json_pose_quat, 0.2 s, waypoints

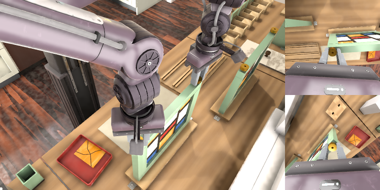R 446 -141 277, 0 0 -100, -70 -72 0, 24. L 445 145 277, 0 0 -100, -15 -99 0, 24. Base. Camera 615 -325 766, -41 48 -77, 76 65 0
{"right": {"position": [0.446, -0.141, 0.277], "rotation": [0.002, -0.926, 0.377, -0.001], "gripper": 0.024}, "left": {"position": [0.445, 0.145, 0.277], "rotation": [0.002, 0.997, -0.077, -0.001], "gripper": 0.024}, "base": [0.000, 0.000, 0.000]}

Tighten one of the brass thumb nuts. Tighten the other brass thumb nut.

{"right": {"position": [0.446, -0.141, 0.276], "rotation": [0.001, -0.821, 0.571, -0.001], "gripper": 0.000}, "left": {"position": [0.445, 0.145, 0.276], "rotation": [-0.001, 0.955, -0.297, 0.001], "gripper": 0.000}}
